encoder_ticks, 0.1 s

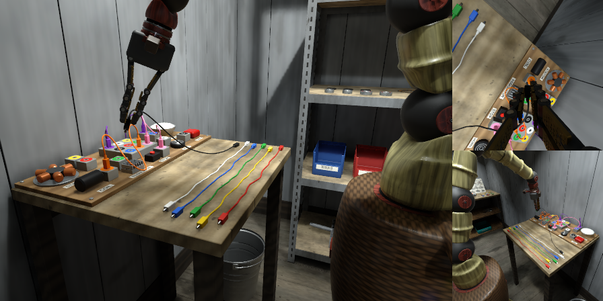R joints -15 18 -1 102 10 39 60, 661 199 173, 32 20 -93, 73 57 37, 11. Torso joints 79. Base. Camera 191 737 310, 37 -87 -31, -92 -39 0
1880,2256,2039,3213,2163,2491,2734,11,79,0,0,2048

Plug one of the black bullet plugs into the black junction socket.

1881,2276,2037,3184,2043,2475,2748,0,79,0,0,2048
